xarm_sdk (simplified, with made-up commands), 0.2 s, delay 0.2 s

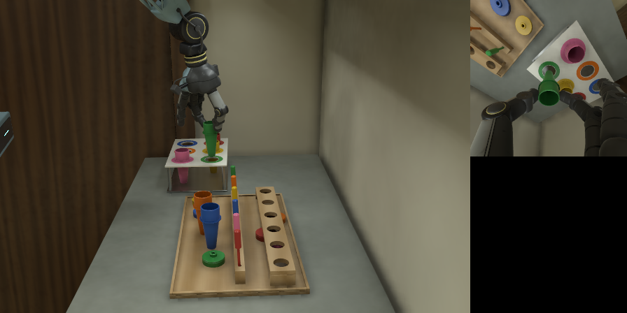R 727 109 197, 19 11 -98, -52 85 0, 34, tips 0 -29 175, 30 98 175, 0 28 177, -30 102 174. Camera 508 -1234 570, 20 92 -33, 98 -22 -2
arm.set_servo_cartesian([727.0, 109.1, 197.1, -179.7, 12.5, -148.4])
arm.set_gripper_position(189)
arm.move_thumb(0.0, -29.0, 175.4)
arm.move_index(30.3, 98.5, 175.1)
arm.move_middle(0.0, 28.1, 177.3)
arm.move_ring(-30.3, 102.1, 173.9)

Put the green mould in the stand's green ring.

arm.set_servo_cartesian([727.0, 109.1, 147.7, -179.7, 12.5, -148.4])
arm.set_gripper_position(105)
arm.move_thumb(0.0, -18.6, 172.6)
arm.move_index(30.3, 98.1, 175.3)
arm.move_middle(0.0, 12.0, 172.2)
arm.move_ring(-30.3, 107.9, 169.4)
